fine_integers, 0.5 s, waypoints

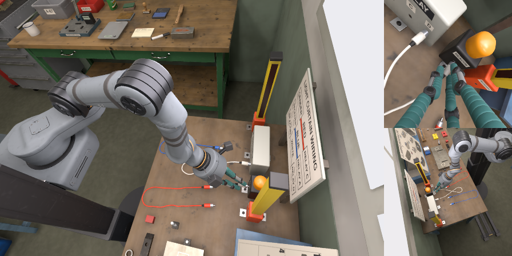R 121 -579 64, -1 -62 -78, -2 -78 62, 17. Base. Camera -110 -546 794, 51 22 -83, 20 -97 -13
12063,-57870,6450,24727,-227,-52,1733,0,0,0

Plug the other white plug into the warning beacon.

12016,-59543,6544,24652,-228,-78,0,5,5,-2
